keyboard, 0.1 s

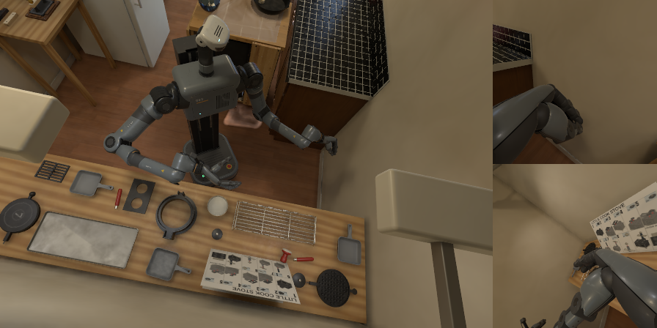R 49 944 345, 92 7 37, 35 22 -91, 96, tips 17 -13 122, 29 106 124, 6 107 125, -18 107 121. L 632 1153 557, 44 70 -56, -79 0 -62, 0, tips 17 -41 123, 24 -52 125, 6 -50 124, -13 -41 61. Base. Camera 1336, 10 92 37, 99 -11 0

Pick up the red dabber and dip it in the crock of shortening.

B 22 0 -3.2
